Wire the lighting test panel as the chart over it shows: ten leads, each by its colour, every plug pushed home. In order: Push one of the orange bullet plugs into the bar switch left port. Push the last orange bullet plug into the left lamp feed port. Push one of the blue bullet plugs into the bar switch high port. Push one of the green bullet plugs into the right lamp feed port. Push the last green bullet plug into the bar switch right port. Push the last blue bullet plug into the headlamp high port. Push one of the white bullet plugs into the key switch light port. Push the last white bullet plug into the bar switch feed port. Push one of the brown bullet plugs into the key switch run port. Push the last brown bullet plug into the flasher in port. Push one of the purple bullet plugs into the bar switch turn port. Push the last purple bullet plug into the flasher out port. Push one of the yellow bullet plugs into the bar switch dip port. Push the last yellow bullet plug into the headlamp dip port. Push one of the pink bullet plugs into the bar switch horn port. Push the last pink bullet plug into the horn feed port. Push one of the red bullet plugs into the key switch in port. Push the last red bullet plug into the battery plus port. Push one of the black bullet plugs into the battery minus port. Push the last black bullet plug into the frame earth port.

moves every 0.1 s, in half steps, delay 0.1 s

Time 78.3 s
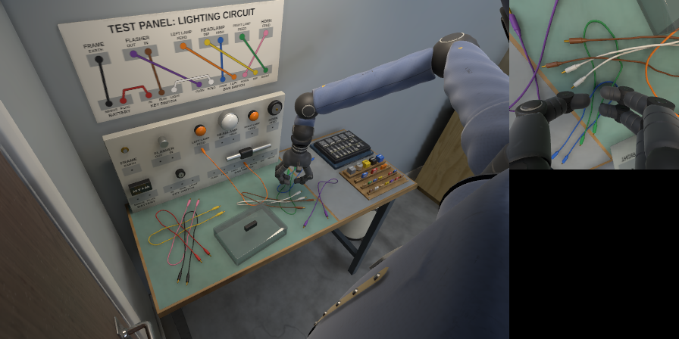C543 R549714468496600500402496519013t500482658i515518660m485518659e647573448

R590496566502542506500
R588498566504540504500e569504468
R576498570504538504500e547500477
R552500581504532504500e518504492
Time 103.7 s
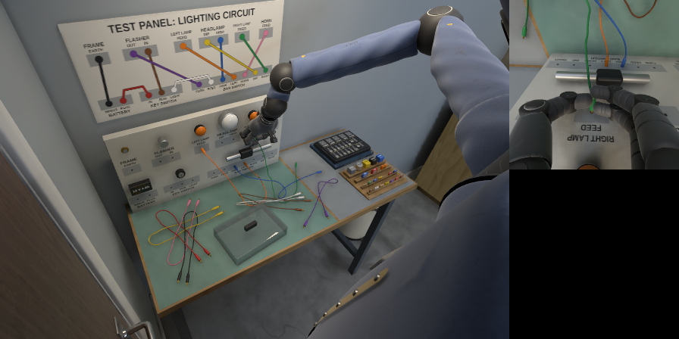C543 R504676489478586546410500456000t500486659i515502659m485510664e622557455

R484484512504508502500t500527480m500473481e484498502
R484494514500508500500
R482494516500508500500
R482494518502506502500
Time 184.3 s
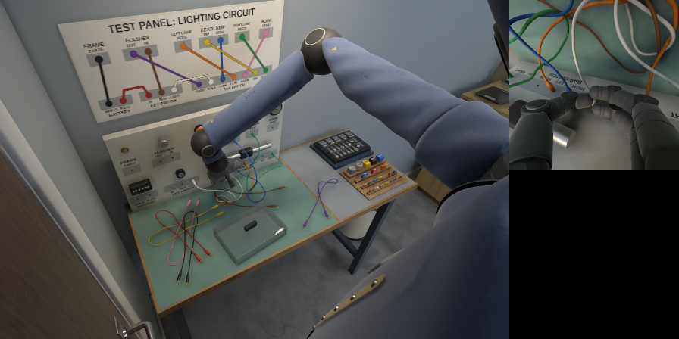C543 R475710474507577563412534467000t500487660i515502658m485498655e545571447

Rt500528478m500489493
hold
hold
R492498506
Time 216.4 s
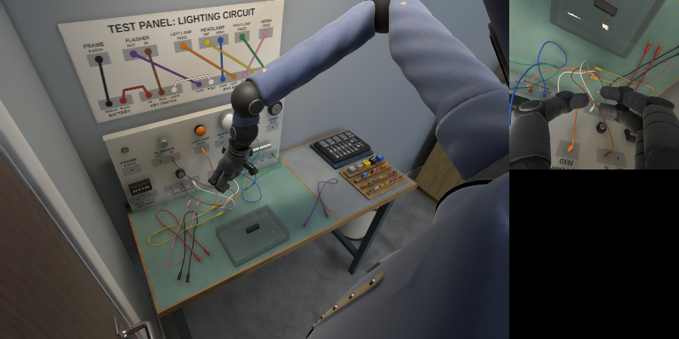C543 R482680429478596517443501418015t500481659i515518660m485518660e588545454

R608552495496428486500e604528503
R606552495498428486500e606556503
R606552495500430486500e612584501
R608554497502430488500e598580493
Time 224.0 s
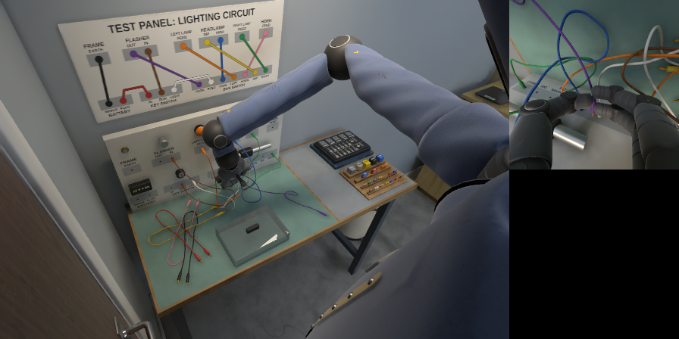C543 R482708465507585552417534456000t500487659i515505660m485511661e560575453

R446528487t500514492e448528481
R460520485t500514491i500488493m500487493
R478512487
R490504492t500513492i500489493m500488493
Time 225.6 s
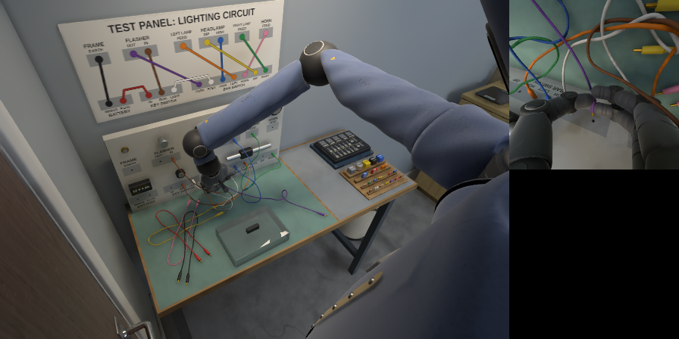C543 R469715464507585553417534457000t500487659i515505661m485511661e546579448

R492492504
R486490512
R488492512
R494498506
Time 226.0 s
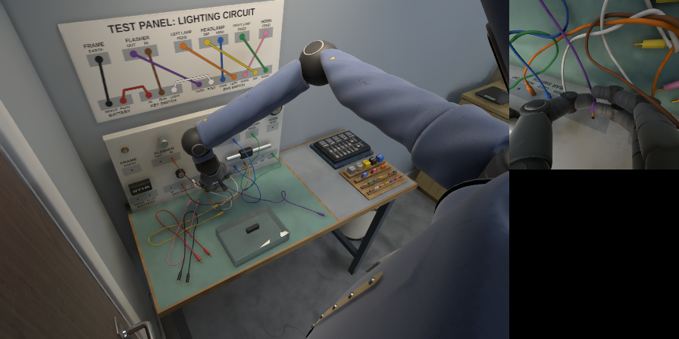C543 R467714467507585553417534457000t500487659i515505661m485511661e546579448

R496500504
R498500504
R496498504
R496498506t500515490i500487492m500486492
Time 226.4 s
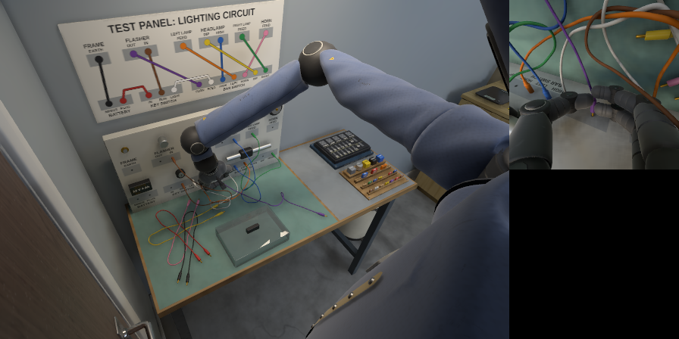C543 R466714468507585553417534457000t500487659i515505661m485511661e546579448

Rt500518488i500485490m500484491
Rt500520486i500483488m500482489
Rt500522484i500482487m500480488
Rt500524482i500480486m500478487
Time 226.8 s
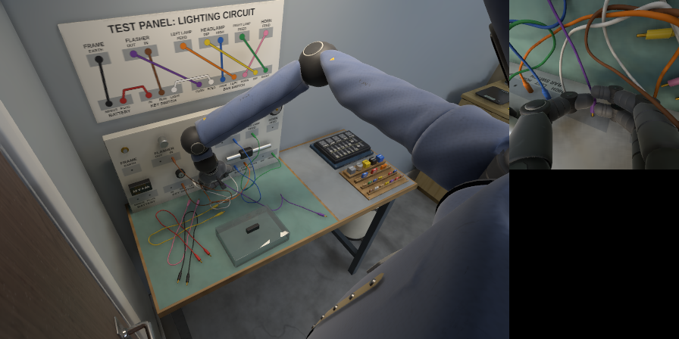C543 R466714468507585553417534456000t500487659i515504661m485511661e546579448

Rt500525481i500479485m500478486
Rm500477486
hold
hold
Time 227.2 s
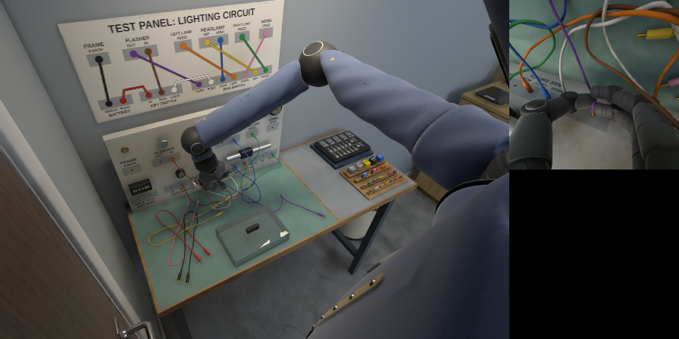C543 R466714468507584553417534456000t500488659i515503661m485511661e546579448

R496492502502502500500
R494490500506502502500
R492484500510500506500
R492478500512500508500
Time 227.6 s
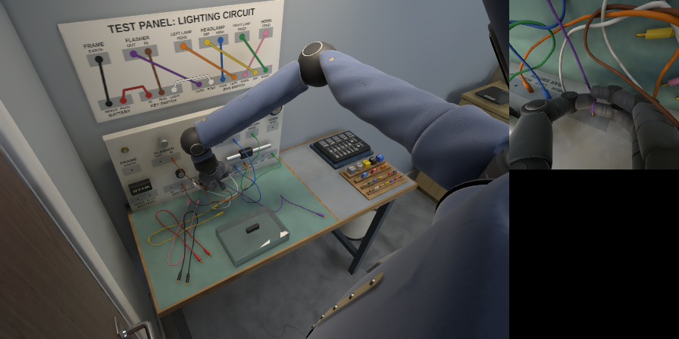C543 R466714468507584555416534457000t500488659i515503661m485511661e545580447

R488476500512504506500t500526480i500479484m500476484
R484474500514506506500
R482474506512506506500
R480480513506506504500
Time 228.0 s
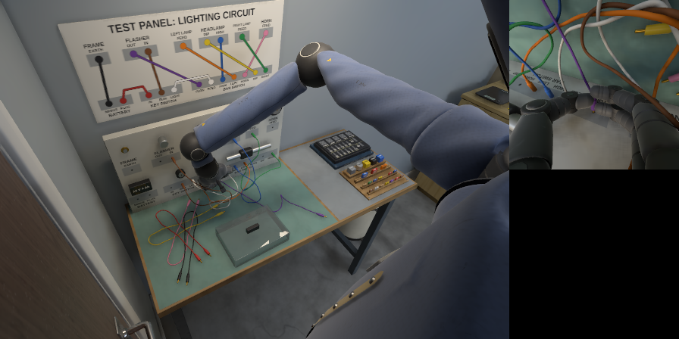C543 R465712468505579561414534462000t500488660i515503660m485512663e543580447

R480490519504508502500
R484494516504508502500t500528478i500481486m500475482
R482494516
Rm500489493e492498496
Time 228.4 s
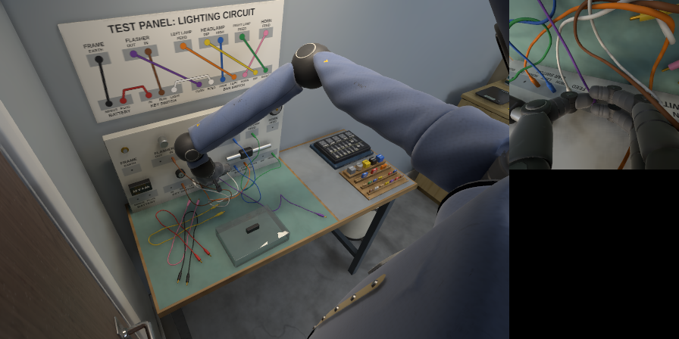C543 R464710469507577563412534468000t500487660i515502659m485498655e539580445

hold
hold
hold
hold
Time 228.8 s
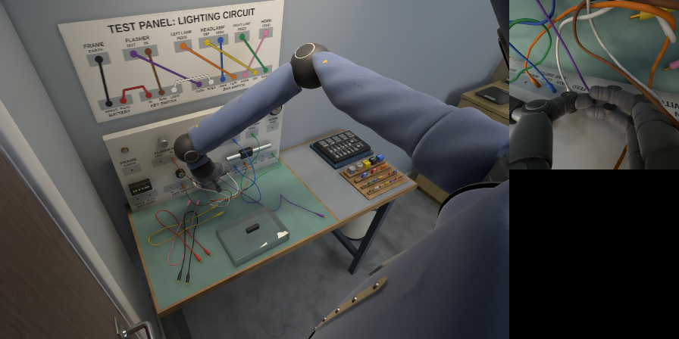C543 R464710469507577563412534469000t500487660i515502658m485498655e539580445

hold
hold
hold
hold
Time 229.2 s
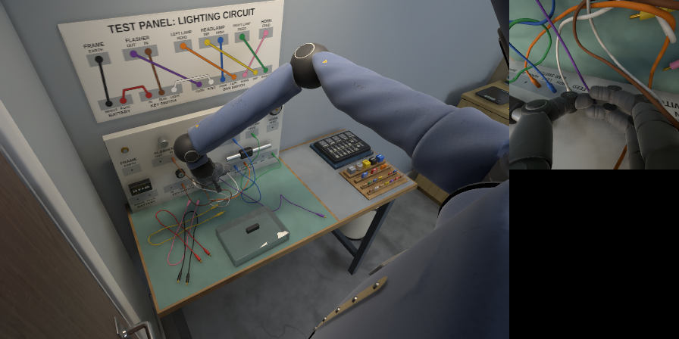C543 R464710469507577563412534469000t500487660i515502658m485498655e539580445

hold
hold
hold
R492496506
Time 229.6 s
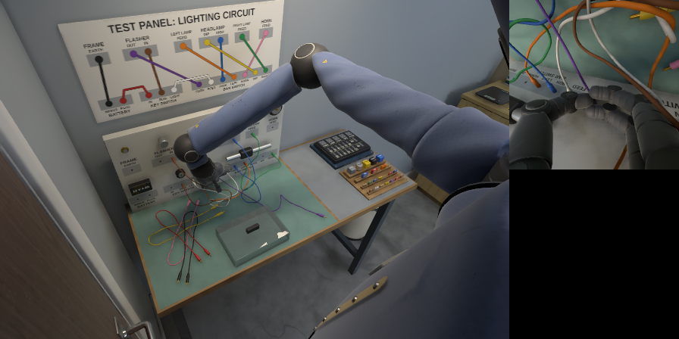C543 R464710469507577563412534469000t500487660i515502658m485498655e539580445

R500498500i500482488
R500498498t500520484i500489492m500497496
Rt500505494i500504499m500510502
R498496498t500494498i500514501m500519504
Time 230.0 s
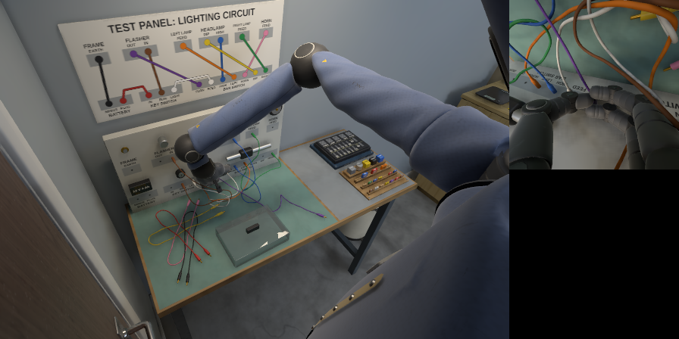C543 R464710469507577564411534468000t500488660i515502659m485498655e539580445

Rt500492499i500515502m500518505
Rt500492500i500514503m500513504
Rt500497500i500506501m500507502
Ri500501500m500505501
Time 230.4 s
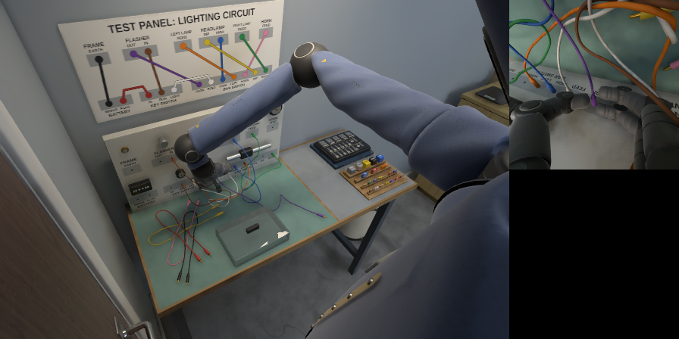C543 R464710469507577564411534468013t500481659i515517660m485516660e540579445

R500496496t500501500
R500492492e494492498
R500486486i500499500m500500499e484476494
R499474472498500498500e478462491
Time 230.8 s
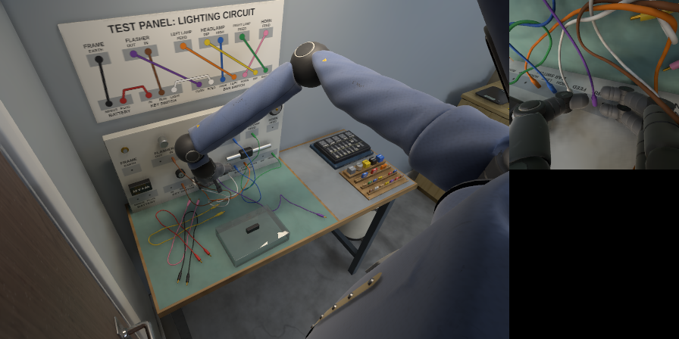C543 R464710468506577564411534468017t500481658i515519660m485521661e539578445

R501460458494500494500m500498500e492476496
R515448458488502490500m500498500
R537454459482500488500m500498500
R565466466480488489500
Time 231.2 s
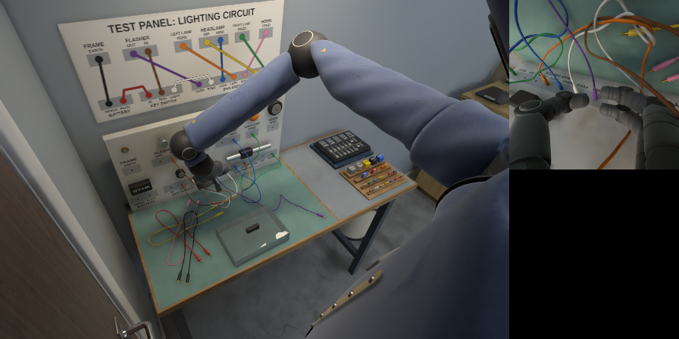C543 R467701460510581558413536466015t500481658i515518660m485519660e541569446

R589482470482476488500m500499500
R597498463486458490500
R593506454488442494500e641492538
R583508454488438496500e647494532
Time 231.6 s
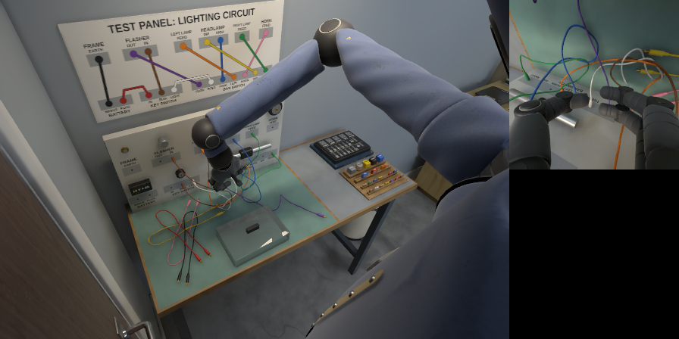C543 R485699452503587550428536441015t500481658i515518660m485518660e566565454

R571506462490438496500e653498524
R561506470492440498500e658504516
R554508481492442496500
R548508489492442496500
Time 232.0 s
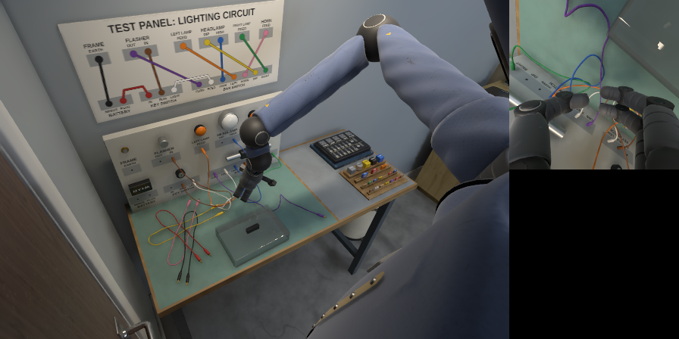C543 R499701445486590542458533415015t500481658i515518660m485518660e589564457

R546506493492442496500
R548506495492440494500e634508487
R548508497494438494500e618504483
R548508497494436494500e609504479
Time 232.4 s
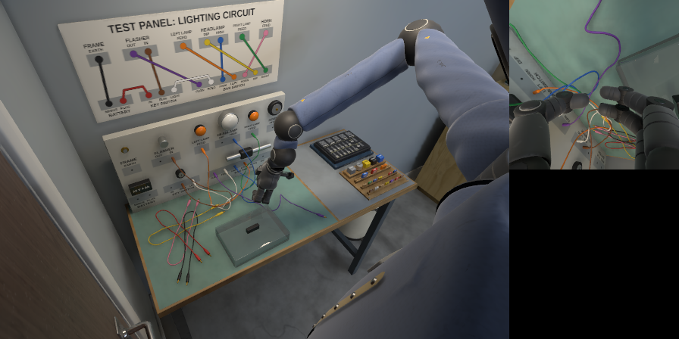C543 R509703443474593527501528404015t500481658i515518660m485518660e618566456

R552508495494432492500e592504480
R556510495496426490500e578500480
R560512496498422490500e558492483
R560512494500416488500e534486489
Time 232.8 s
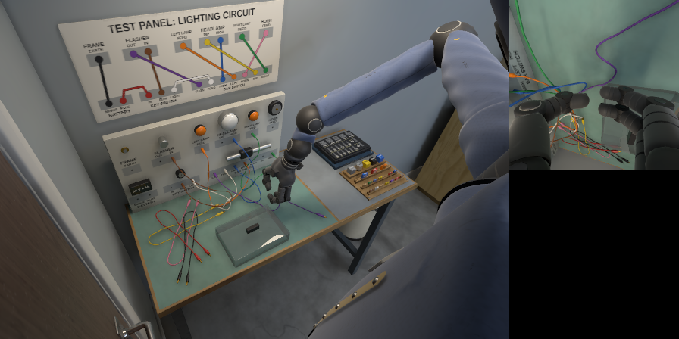C543 R521706441471595509551523417015t500481658i515518660m485518660e637566452

R562512492502412486500e518488494
R564512490504412486500e502482498
R568514490506410486500e496484500
R566512490508410488500e510512498
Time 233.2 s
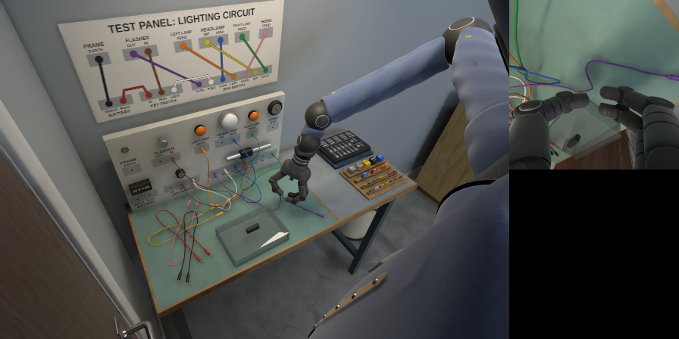C543 R537710439482598491596516475015t500481658i515518660m485518660e641561450

R566514490510412488500e530548493
R568514488514414490500e534548491
R568512486514414492500e536536489
R568512482514414494500e544538485
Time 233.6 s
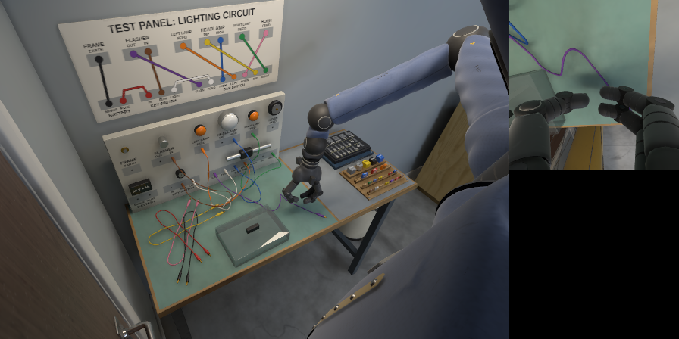C543 R551713438494599491594509534014t500481658i515518660m485518660e647568448

R565518478514416496500e554536481
R554522483512432498500e549534479
R540528487508454500500e539536479
R522526491504476500500
